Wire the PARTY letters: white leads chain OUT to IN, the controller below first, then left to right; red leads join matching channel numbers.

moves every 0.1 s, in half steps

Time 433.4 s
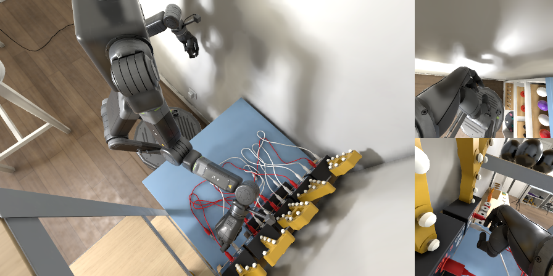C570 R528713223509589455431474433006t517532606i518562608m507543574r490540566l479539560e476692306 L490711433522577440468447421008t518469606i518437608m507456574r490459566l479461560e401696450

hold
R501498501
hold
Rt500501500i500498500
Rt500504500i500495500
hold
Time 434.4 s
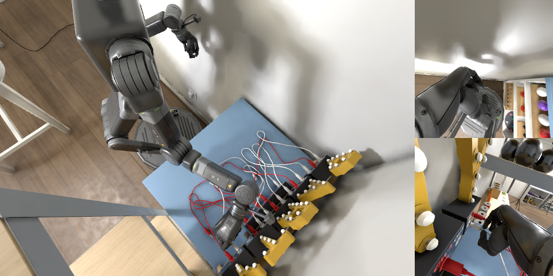C570 R527713224509589455431474433000t517536606i519555608m507543574r490540566l479539560e476692306 L490711433522577440468447421008t518469606i518437608m507456574r490459566l479461560e401696450

Rt500503500
Rt500498500i500499500
Rt501503498i501495497m500500499r500500499l500500499
Rm500500498r500500498l500500498
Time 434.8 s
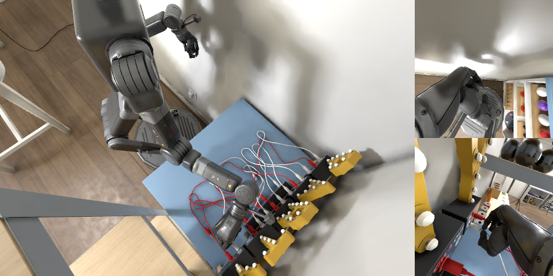C570 R527713224509589455431474433000t517537607i519553608m507543574r490540566l479539560e476692306 L490711433522577440468447421008t518469606i518437608m507456574r490459566l479461560e401696450

R504498499t501504498i501495497
R507498496t501505498i501494497m500500498r500501498l500501498
R511496495t501506497i501493496m500500498
R513496493m500500498r499501498
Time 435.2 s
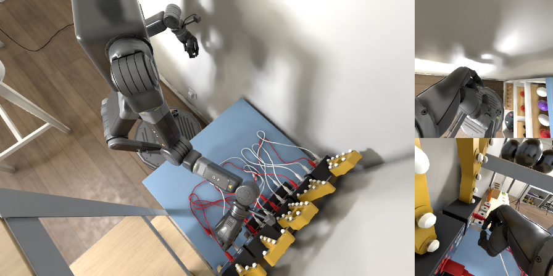C570 R528713223509589455430474433000t517536606i519553608m507543571r490541563l479540557e477691306 L490711433522577440468447421008t518469606i518437608m507456574r490459566l479461560e401696450

R516498491t501507496i501492495m500500498l500500499
R517498489
R519500488t502508496i502491495r500500499l500500499
R519500485
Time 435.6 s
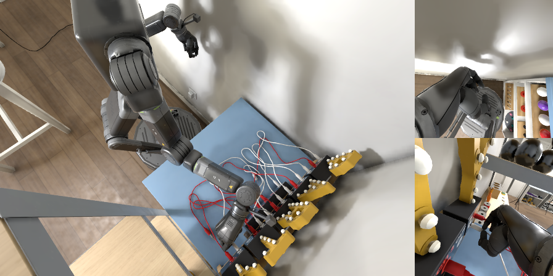C570 R528713223509589456430474434000t517537606i519553608m507543570r490541562l478540556e478691305 L490711433522577440468447421008t518469606i518437608m507456574r490459566l479461560e402696450

Rt502509495i502490494m500500499r500500499l501500499
R519500485
Rt502511494i502488493m500500498
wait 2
R520496484t502512493i502487492r500501499l500500499
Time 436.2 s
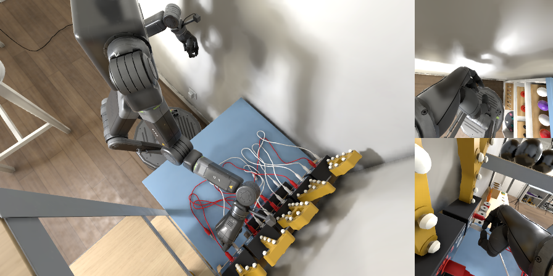C570 R528713223509589455430474434000t517537606i519554608m507543568r490541561l479540555e478691305 L490711434522577440468447421008t518469606i518437608m507456574r490459566l479461560e402696450

R523494484
R523492484t502514492i502486491m500501499r500501498
hold
R519500491i503484490l500501499
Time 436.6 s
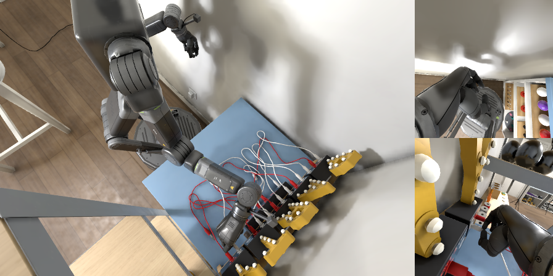C570 R529712222509589455430474434000t517537606i519554608m507544567r490542559l478540554e479690305 L490711433522577440468447421008t518469606i518437608m507456574r490459566l479461560e402696450

R521504491t502515491m500500499
R521506491i503483489r500500499
R519510491t503516491l501500499
R516512488t503516490i504482488m500500499
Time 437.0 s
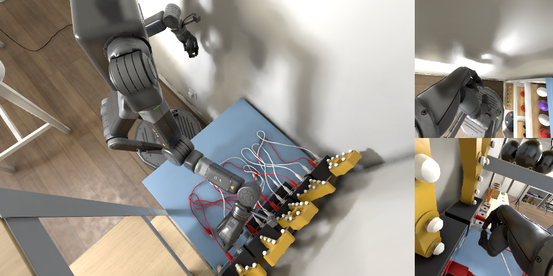C570 R529712222509589455430473434000t517538606i519554608m507544566r490542559l478541553e479690305 L490711434522577440468447421008t518469606i518437608m507456574r490459566l479461560e402696450

R513512485
R512508483t503517489i504481487
R512506483
R513502485t503519488i504480486m500500499r500501499
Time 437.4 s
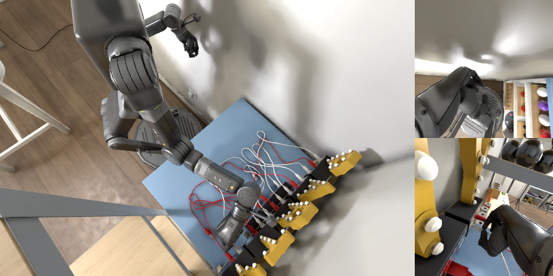C570 R529712222509589455430474434000t517537605i519554608m507544565r490542558l479541553e479690305 L490711434522577440468447421008t518469606i518437608m507456574r490459566l479461560e402696450

R515498486
R516500488i505480485l500501499
R517502489t504520487i505479485r500500499
R517504489
Rt504521486i505478483m500501499l500500499
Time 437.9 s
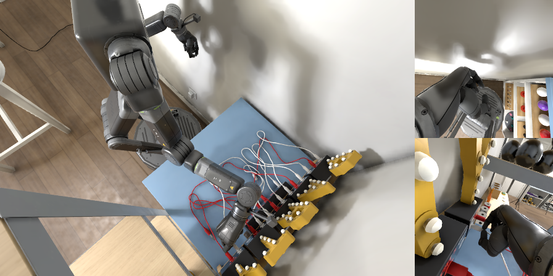C570 R529712222509589455430474434000t517537606i519554608m507544564r490543557l478542552e479690305 L490711434522577440468447421008t518469606i518437608m507456574r490459566l479461560e402696450

hold
hold
R512504492
R506504497
R503504503m500500499r499501499
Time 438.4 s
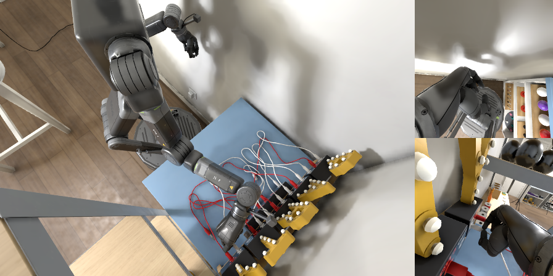C570 R529712222509589455430474434000t517538606i519554608m507545563r490542557l478542551e478691305 L490711433522577440468447421008t518469606i518437608m507456574r490459566l479461560e402696450

R498506507
R497506508
hold
hold
hold
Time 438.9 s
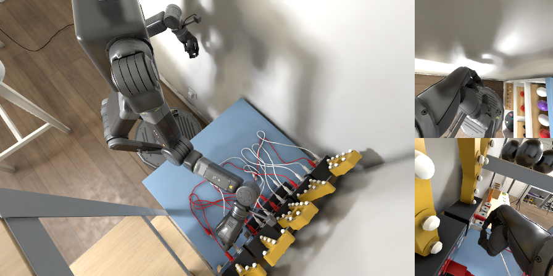C570 R528712223510589455430474433000t518538606i519554609m507545562r489543556l478542551e477691306 L490711433522577440468447421008t518469606i518437608m507456574r490459566l479461560e401696450

R500504506
R500498503500500500500
hold
hold
hold
R500498503
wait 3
Rt502516490i504484488
Rt500505497i501495497
Rt500499500i500501500
Rt500498500
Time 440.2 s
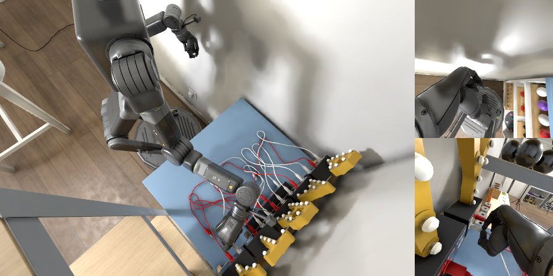C570 R528712223510589455430474433000t518537606i519553609m507545562r489543556l478542551e477691306 L490711433522577440468447421008t518469606i518437608m507456574r490459566l479461560e401696450

Rt500497500i500503500
Rt500497500i500503500
Rt500494501i499508500m500499502r500499502l500499501
Rt499490500i498512499m500499507r500498503l501498503
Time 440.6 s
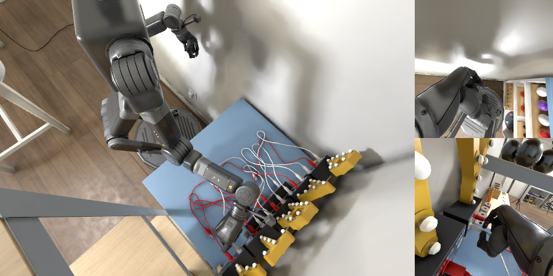C570 R528712223510589455430474433005t518532607i518559609m507545564r490542557l478541552e477691306 L490711433522577440468447421008t518469606i518437608m507456574r490459566l479461560e401696450

Rt499490501i498511499m500499508r500498507l501498505
Rt499495500i499507499m499499507r500500504l501499503
Rm499500505r500500504
Rl500500502
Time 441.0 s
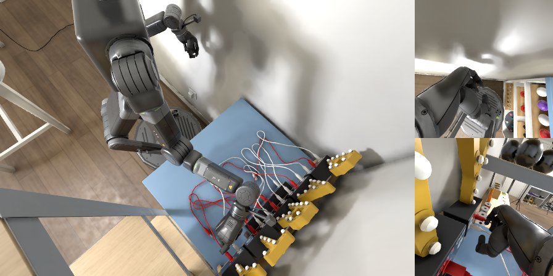C570 R528712223510589455430474433016t517525607i517568608m506543572r490541562l479539555e477691306 L490711433522577440468447421008t518469606i518437608m507456574r490459566l479461560e401696450

Rm500500502r500500502
Rr500500502
R503496503m500500501l501500502
R500492508
R498486518r500499501
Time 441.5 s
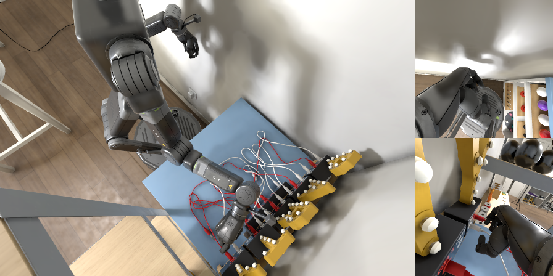C570 R528711223510589455430474433016t517525607i517569608m506544574r490541565l479539559e477691306 L490711433522577440468447421008t518469606i518437608m507456574r490459566l479461560e401696450

R493480534503498497500l500500501
R490474551507496493500
R490482573510496488500
R495492590512494483500
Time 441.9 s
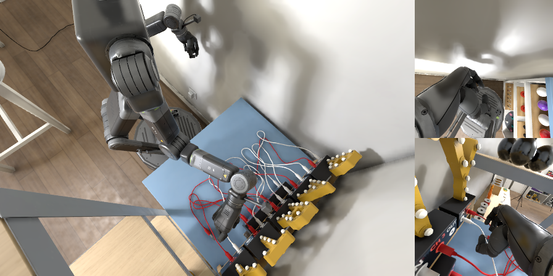C570 R526708235517590460431482430016t517525607i517569608m506544574r490540566l478539559e474694312 L490711433522577440468447421008t518469606i518437608m507456574r490459566l479461560e401696450

R511500602510494485500e480518560
R528504605510492488500e491512558
R540506609509492489500e500510561
R544506607507492490500e504506562
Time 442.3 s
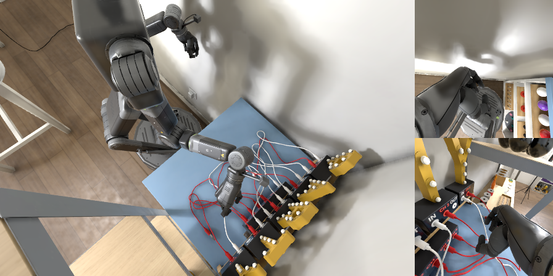C570 R532709257527590467433493426016t517525607i517569608m506544574r490540566l478539559e471697325 L490711433522577440468447421008t518469606i518437608m507456574r490459566l479461560e401696450

R545506609506492492500e505504561
R547508607506490492500e504502560
R543520603506488494500e496502548
R540530594504488496500e487502524
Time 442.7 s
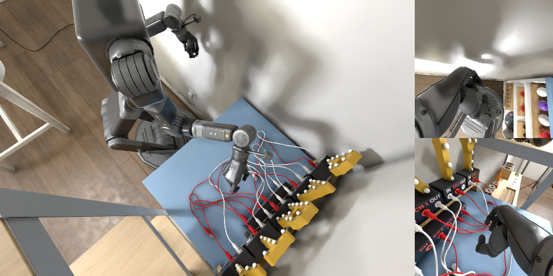C570 R541712278534590473439499421016t517525607i517569608m506544574r490540566l478539559e472698336 L490711433522577440468447421008t518469606i518437608m507456574r490459566l479461560e401696450

R536542587504486499500e481502509
R535550577503486500500e485502495
R531556562501488501500e489502497
R526556542501492501500e496500501
